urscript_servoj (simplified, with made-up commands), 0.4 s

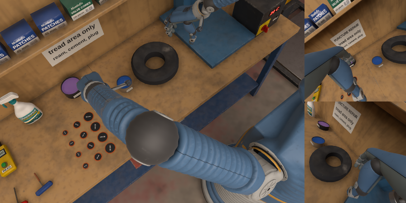R joints 136 -7 16 94 -22 -5 14, 767 -32 1047, 0 -1 -100, 93 36 0, 101, tips 27 11 198, 37 137 200, 7 139 200, -22 140 194. L joints 158 28 -11 107 -23 -10 -6, 678 504 1126, 0 0 -100, -100 0 0, 154, tips 26 17 196, 37 -167 198, 7 -168 200, -22 -169 194. Torso joints 322. Camera 55 566 2170, 40 -19 -90, -60 -80 -9
right: servoj([2.3749, -0.1291, 0.2757, 1.6338, -0.3824, -0.0956, 0.2458])
right: rq_move(87)
right: set_thumb([0.027, 0.011, 0.198])
right: set_index([0.037, 0.137, 0.200])
right: set_middle([0.007, 0.139, 0.200])
right: set_ring([-0.022, 0.140, 0.194])
left: servoj([2.7508, 0.4819, -0.1863, 1.8736, -0.4096, -0.1760, -0.1059])
left: rq_move(0)
left: set_thumb([0.026, 0.017, 0.196])
left: set_index([0.037, -0.167, 0.198])
left: set_middle([0.007, -0.168, 0.200])
left: set_ring([-0.022, -0.169, 0.194])
set_torso([0.322])

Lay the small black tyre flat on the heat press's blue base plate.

right: servoj([2.2950, -0.0823, 0.3904, 1.6090, -0.4665, -0.0892, 0.1255])
right: rq_move(86)
right: set_index([0.037, 0.139, 0.200])
